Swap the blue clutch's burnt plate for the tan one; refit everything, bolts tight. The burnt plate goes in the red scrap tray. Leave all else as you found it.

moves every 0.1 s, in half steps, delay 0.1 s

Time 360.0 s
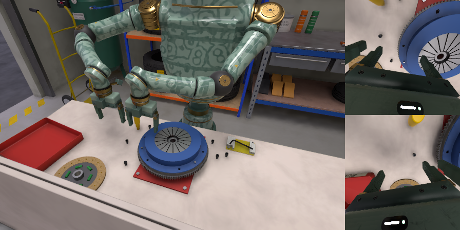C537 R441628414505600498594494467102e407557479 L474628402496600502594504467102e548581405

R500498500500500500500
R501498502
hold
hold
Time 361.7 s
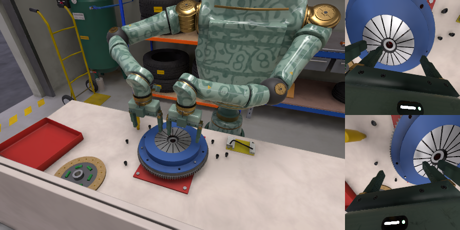C537 R483628398505600498594495467102e449557464 L516628386495600502594505467102e591581390

B500514500
hold
hold
hold
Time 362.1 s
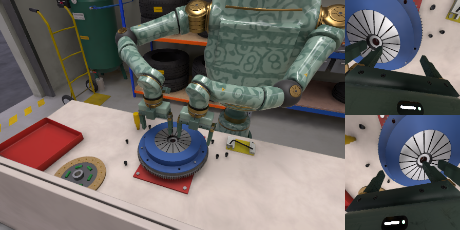C537 R490628396505600498594495467102e456557461 L523628383495600502594505467102e598581387

hold
hold
hold
hold
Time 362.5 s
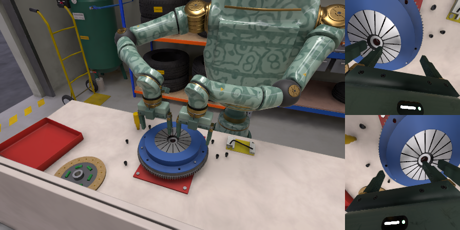C537 R490628396505600498594495467102e456557461 L523628384495600502594505467102e598581387

hold
hold
R504518498 L492512506
R505536496502502499500 L482524513501500502500
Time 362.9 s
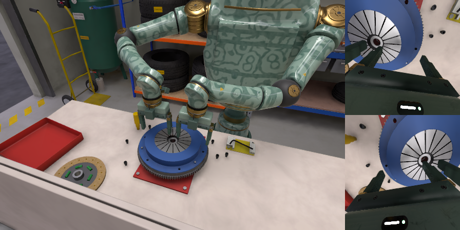C537 R490628396505600498594495467102e456557461 L523628384495600502594505467102e598581387

R504542498 L483528512
R502534499 L492526506501500502500
R503520501 L498526501
R502506499 L499522503
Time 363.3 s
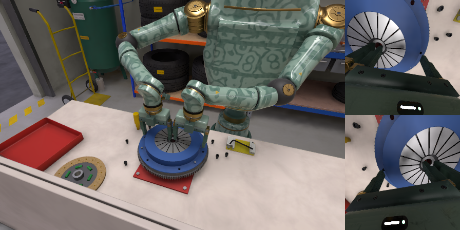C537 R490636395505600499594495466102e458561459 L520634385495600503594506467102e595581390

R496506495498506501500 L501516508502504499500
R493500484496510500500 L503506516504510498500
R494498483496512502500 L506502517504512498500
R498498486496510502500 L505502515504510498500
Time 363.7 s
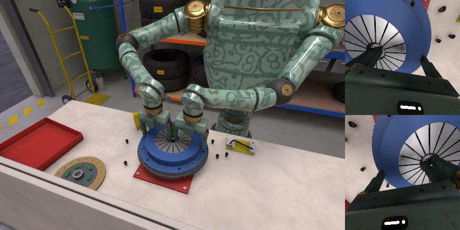C537 R490636394505600498593494463102e458562459 L520637387495600504593506464102e595583392

R498498486495508502500 L503502516504508498500
R496498482495510502468 L504502518505510498467
L505502520
hold
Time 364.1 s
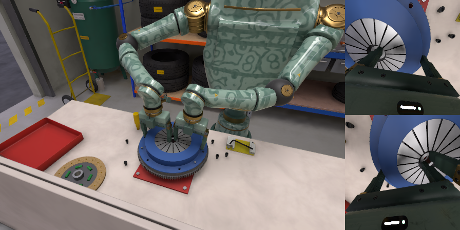C537 R491636393506600497592493460097e458562458 L520637387495600505592507463097e595583392

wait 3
R494494483 L503498521
R496492482 L501496522
R496490482 L501494522
R496488482 L501490522
R496486482 L501488522
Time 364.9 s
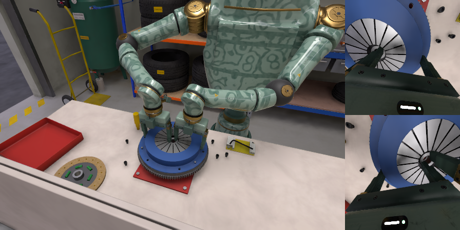C537 R491636393506600498592493460097e458562458 L520637387495600505592507462097e596583392

R496484482 L501486522
R496482482 L501484522
R496478482 L501482522
R496474482 L501478522
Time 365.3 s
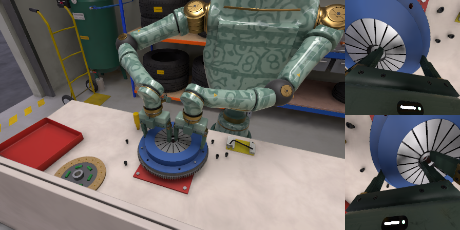C537 R490636393506600498592494460097e458562458 L520637387496600504593506463097e595583392

R498472481 L501474522
R496468482 L499472522
R496468482 L499472522
R498470481 L499474522505512502500
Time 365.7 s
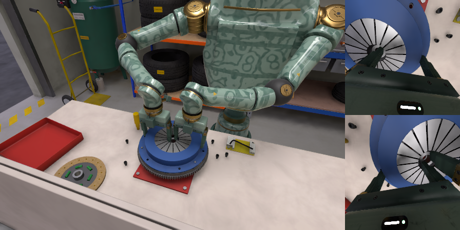C537 R490635393505600499592495461097e458561458 L520635387497600504593505463097e595582392

R498472481 L501476522
hold
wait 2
R496474482 L499480522
R496470482 L500476524
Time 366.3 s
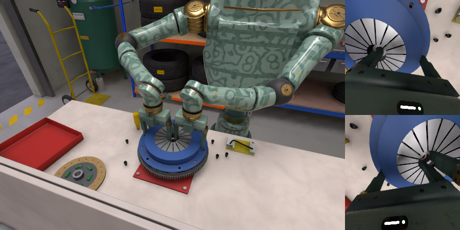C537 R490634393505600499592495460097e458561458 L520634387497600503593505463097e595582391

R496466482 L500472524
R498464481 L500468524
R496460482 L499464522
R496456482 L499462522
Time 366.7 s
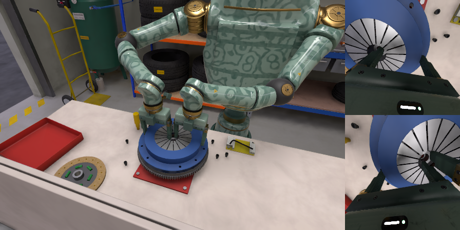C537 R491632393505600499592495461097e458560458 L520632387497600503593504464097e595581391

R500456480 L502462519
R506458475 L509462516
R513464470 L516468511
R518470466 L520474506
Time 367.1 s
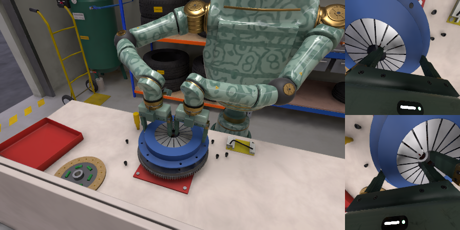C537 R491627392505600499592495461097e457558457 L521627387497600503593504464097e596580389

R520474462490512502500 L521478504505516502500
R520474462 L522480505
R521476464 L522482505
R521478464 L524484505
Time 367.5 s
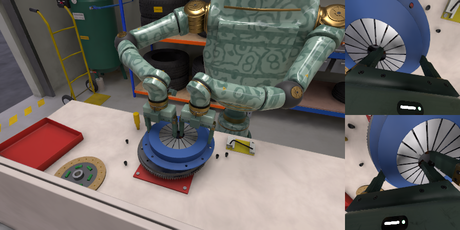C537 R496626388505600498592495462097e459559452 L526626383497600503593504465097e600581386

R522478462 L524484505
R522478462490512502500 L524482505
R520476462 L524482505505516502500
R520478462 L524484505
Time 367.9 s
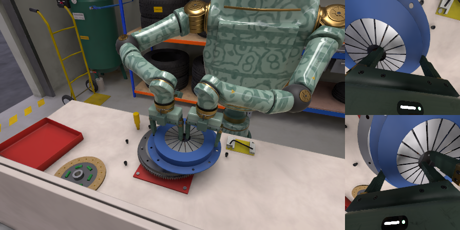C537 R502626384504600498592495462097e461560447 L531626379497600503593504465097e605583382

R520478462490512502500 L524484505
R520478462 L524484505
R520476462 L522482505
R520478462 L523484507505516502500
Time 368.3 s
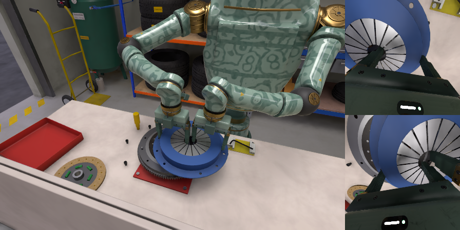C537 R507626380504600498592495462097e464561441 L537626375497600502593504465097e610584379

R520478462489512500500 L522484505
R520478462 L522484505
R520476462 L524484505
R520476462 L524484505
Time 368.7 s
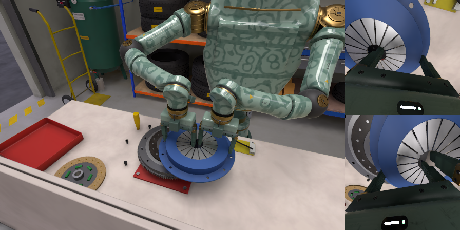C537 R512626376505600497592495462097e467562436 L542626371497600501594503465097e615584377

R520476462 L524484505e522506495
R520476462 L522484505
R520476462488512503500 L522484505
R520476461 L522484505
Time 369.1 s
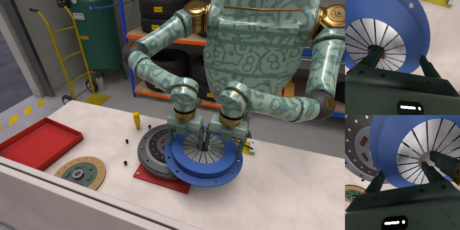C537 R518625372505600498592495462097e470563431 L548626366497600501594503465097e620586376

R520478461 L522484505506516504500
R520478462489514500500 L522484505
R518478466 L519484509
R512476468 L514484511
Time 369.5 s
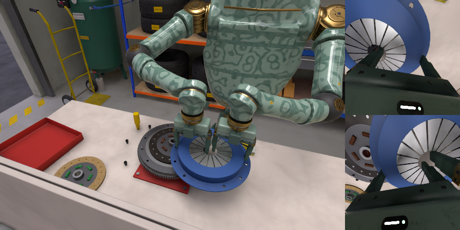C537 R523625368504600496593495462097e474563426 L553626362496600500594503465097e626586374

R507478473 L509484516
R504478474 L506484519
L503484521
R495476480 L498484525508518503500
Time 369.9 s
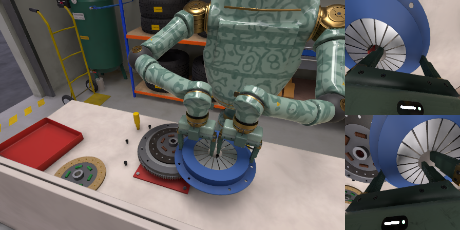C537 R527625366504600496593495462097e477564423 L556626360497600500594503465097e628586373

hold
hold
R497478479 L501486522
R502478475 L504486518
R507476473 L509484516
